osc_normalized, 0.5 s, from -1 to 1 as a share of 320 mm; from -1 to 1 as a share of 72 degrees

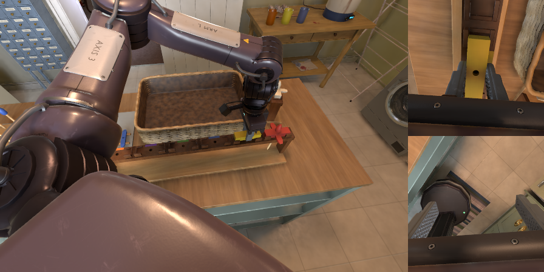R 496 -363 1176, 0 0 -100, 0 -100 0, 110. L 501 142 1043, 4 -5 -100, 71 70 0, 25. Base. Head 36 54. Camera 117 45 1542, 47 35 -81, 59 -80 0

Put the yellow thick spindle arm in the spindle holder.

[0.000, 0.000, 0.000, 0.000, 0.000, 0.000, -1.00, -0.007, 0.003, -0.016, 0.008, 0.005, 0.002, 1.00, 0.000, 0.000, 0.000, 0.000, 0.000]
